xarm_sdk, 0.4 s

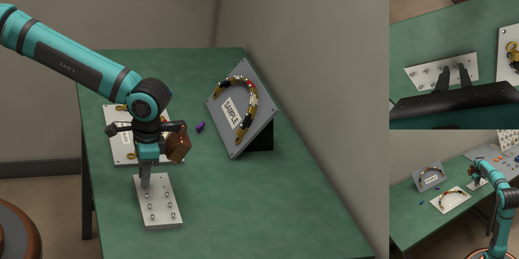R 622 -148 52, 0 1 -100, -28 96 1, 23. Camera 738 -1436 1027, 0 84 -54, 99 6 9
arm.set_servo_cartesian([621.8, -148.2, 52.5, 179.7, 0.3, -164.0])
arm.set_gripper_position(174)

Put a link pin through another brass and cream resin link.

arm.set_servo_cartesian([622.1, -147.0, 50.3, 179.9, 0.2, -164.0])
